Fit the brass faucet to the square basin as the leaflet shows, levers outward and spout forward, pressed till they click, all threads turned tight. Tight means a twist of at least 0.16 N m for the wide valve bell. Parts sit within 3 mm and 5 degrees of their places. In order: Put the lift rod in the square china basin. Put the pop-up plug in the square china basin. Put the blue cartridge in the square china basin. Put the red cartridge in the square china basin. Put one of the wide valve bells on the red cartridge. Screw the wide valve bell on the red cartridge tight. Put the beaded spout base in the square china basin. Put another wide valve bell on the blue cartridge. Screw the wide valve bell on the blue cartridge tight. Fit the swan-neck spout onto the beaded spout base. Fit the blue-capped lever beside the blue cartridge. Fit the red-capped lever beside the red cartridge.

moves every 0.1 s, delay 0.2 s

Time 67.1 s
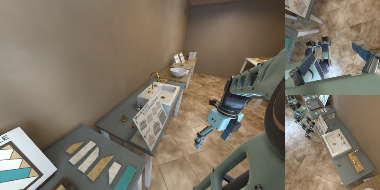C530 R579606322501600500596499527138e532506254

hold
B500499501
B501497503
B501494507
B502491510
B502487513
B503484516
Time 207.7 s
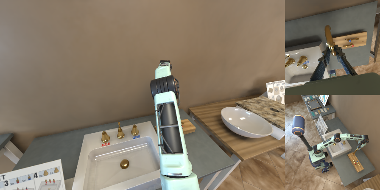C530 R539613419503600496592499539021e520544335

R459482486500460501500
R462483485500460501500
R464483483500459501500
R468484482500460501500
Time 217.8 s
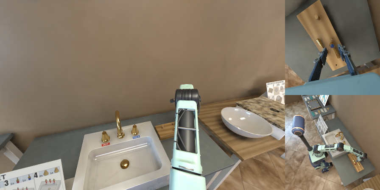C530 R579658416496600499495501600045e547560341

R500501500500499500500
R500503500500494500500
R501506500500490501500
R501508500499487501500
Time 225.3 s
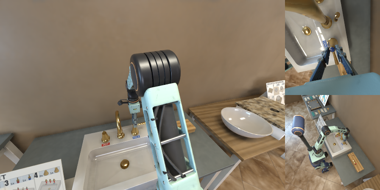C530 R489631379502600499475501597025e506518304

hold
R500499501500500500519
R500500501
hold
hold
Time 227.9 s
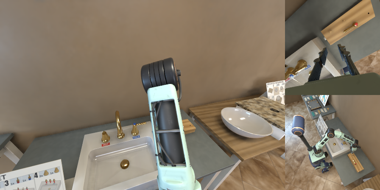C530 R546631394503600500599497486045e513526317

R541511512502540500500e507521522
R544514513502540500500
R547519514502540500500
R548525514502538500500
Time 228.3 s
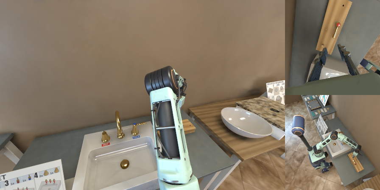C530 R566637400503600501567498426045e518538330

R543534512502529500500
R535540510502519499500
R521537506501509499500
R508527503
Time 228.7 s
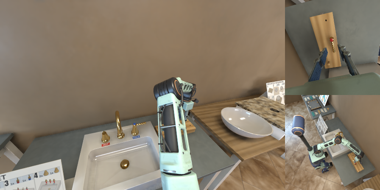C530 R583649404504600501530500405045e526549338

R501514501
R500505500501500500500
hold
hold
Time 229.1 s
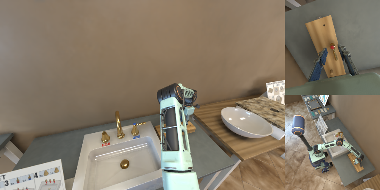C530 R587659405504600501526500403045e530557342

R497505501500499498500
R496511501500499497500
R497517500
R499519500
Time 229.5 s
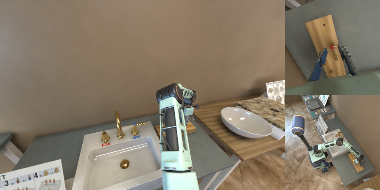C530 R586660406506600502526500403045e529557343

R500516500
R500512501500499500500
R500507500
R500503500
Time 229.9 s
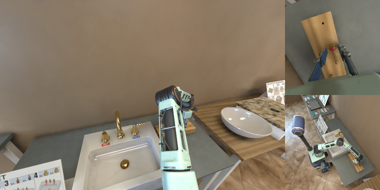C530 R586668405507600502526500404045e529560344

hold
hold
R500500500500500500460
R500500500500500500460
R500500500500500500460
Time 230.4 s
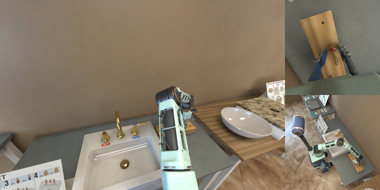C530 R586669406507600502527500404045e529561344

R500500500500500500465
hold
hold
hold
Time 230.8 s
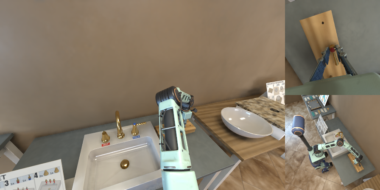C530 R586669406507600502527500404026e529561344

hold
R500490500
R499479500e494491496
R493467499
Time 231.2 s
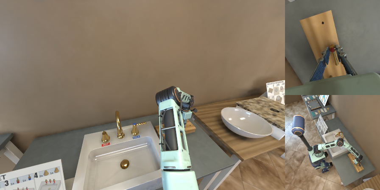C530 R586669406507600502527500404025e529561344

R485462499
R470462498
R454464498
R447467497499500501500
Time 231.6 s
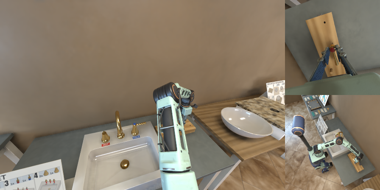C530 R583657405507600502527500404025e525554341

R445468497
R446469496
R446469497e471485481
R446469497499500501500e473488481
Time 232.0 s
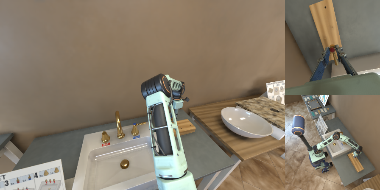C530 R561641405506600502527501404025e512542333

R445469496e477487481
R447469494499500501500e480487480
R448469492
R446469490499500501500
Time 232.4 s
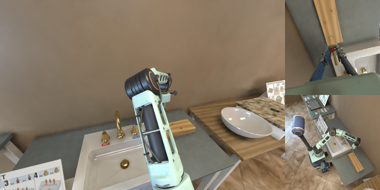C530 R537627403505600502527500404025e499535323

R447469488499500501500
R448469486
R449470483499500501500
R450470481499500502500
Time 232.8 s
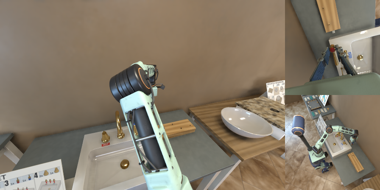C530 R511612399505600502527500404025e490528310

R449469479e489491476
R450469476e489492476
R451471475e491493478
R452471474499500501500e493494480
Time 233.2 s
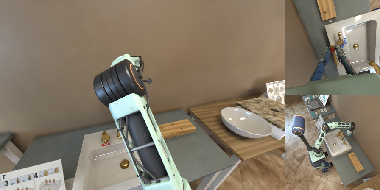C530 R491600392503600502527501404025e487525302

R452471473e493496482
R452471474e493498485
R452474474e492500488
R449483473499499501500e490502488
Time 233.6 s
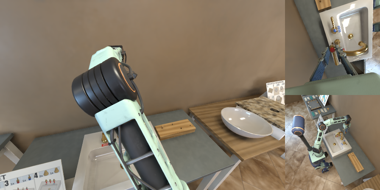C530 R469587380503600501526501404025e483522293

R450496472e487503487
R459521478499500501500e486504486
R472543485e487505487
R486557493
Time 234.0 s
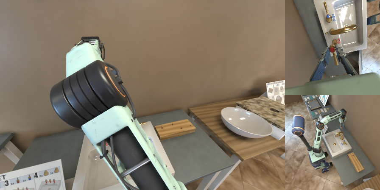C530 R447580369502600501527501404025e478523287

R495560497
R500559499
R501556500
R500542501
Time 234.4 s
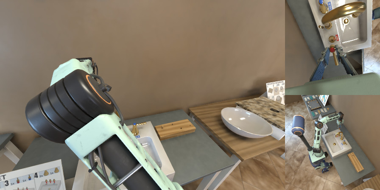C530 R439603365501600500527500404025e473526284

R501528500
R501513500
hold
hold
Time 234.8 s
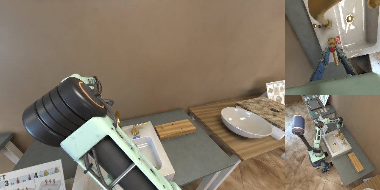C530 R439623365501600500527500404025e469529285

hold
R500501500500500501500
R500503500
R500504501501500502500
R499505501
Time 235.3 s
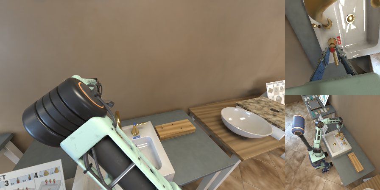C530 R439624365501600501527500404025e469529285

R500505500
R500506500
R500505500
R500505500
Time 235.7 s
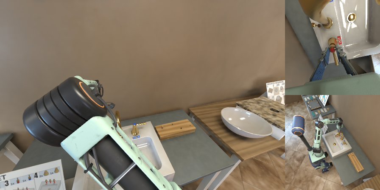C530 R439626365499600502527502404025e469529285

R500505500
R500505500
R500505500
R500505500
